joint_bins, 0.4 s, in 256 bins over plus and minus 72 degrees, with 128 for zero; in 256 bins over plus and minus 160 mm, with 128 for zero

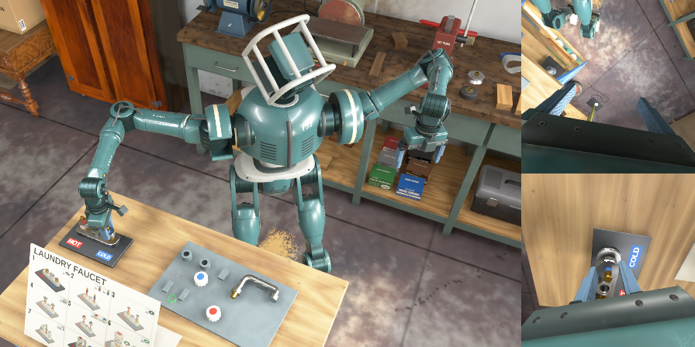R joints 86 117 -91 102 -89 85 -92, 206 -611 74, -1 0 -100, 97 -23 -1, 37. L joints 7 122 20 113 130 -99 31, 310 354 325, 0 0 -100, 0 100 0, 110. Torso joints 377. Base. Camera 1277 -284 1384, -68 12 -72, 17 98 -1

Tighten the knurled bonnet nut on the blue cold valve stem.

126 128 129 128 129 127 203 3 128 128 128 128 128 128 128 255 128 128 128 128
